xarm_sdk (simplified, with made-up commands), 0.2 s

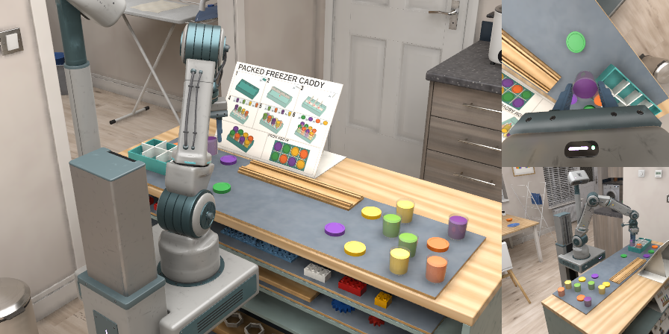R 429 264 142, 0 -1 -100, -75 66 -1, 47. Base. Camera -840 -947 910, 69 57 -44, 63 -78 -2
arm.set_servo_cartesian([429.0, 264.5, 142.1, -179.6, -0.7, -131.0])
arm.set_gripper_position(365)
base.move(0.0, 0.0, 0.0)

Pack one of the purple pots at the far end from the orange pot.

arm.set_servo_cartesian([430.8, 321.6, 150.6, -179.8, -0.5, -131.0])
arm.set_gripper_position(264)
